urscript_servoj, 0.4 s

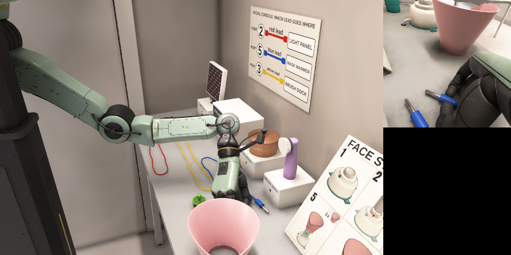R joints 97 44 49 -43 -93 127, -168 -664 -3, -26 -34 -91, -79 62 -1, 1, tips 23 40 128, 24 68 130, 8 53 78, -13 50 71. Torso joints 584. Base. Camera -861 -481 639, 89 -6 -45, -9 -100 -5
servoj([1.6962, 0.7732, 0.8591, -0.7579, -1.6303, 2.2104])
rq_move(252)
set_thumb([0.023, 0.040, 0.128])
set_index([0.024, 0.068, 0.130])
set_middle([0.008, 0.053, 0.078])
set_ring([-0.013, 0.050, 0.071])
set_torso([0.584])
set_base([0.000, 0.000, 0.0000])

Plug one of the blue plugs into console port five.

servoj([1.6925, 0.7613, 0.9243, -0.7603, -1.6622, 2.1668])
rq_move(255)
set_thumb([0.025, 0.056, 0.121])
set_index([0.027, 0.053, 0.122])
set_middle([0.008, 0.053, 0.077])
set_ring([-0.013, 0.051, 0.068])
